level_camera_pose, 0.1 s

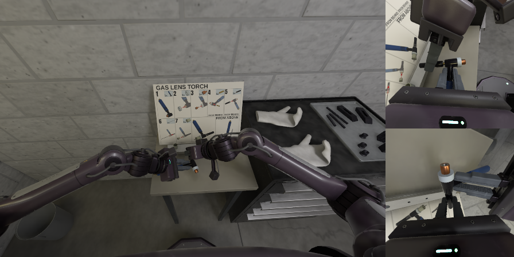R -14 552 346, -56 74 38, -82 -40 -42, 13. L -25 564 295, 68 67 31, 22 22 -95, 13. Base. Camera 652, 0 75 66, 100 0 0
R496638337444574538418460458013 L494641324568567531522522405013 B500500500

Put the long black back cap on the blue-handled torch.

R497638336444574538418460459026 L493641324567567532523522405000
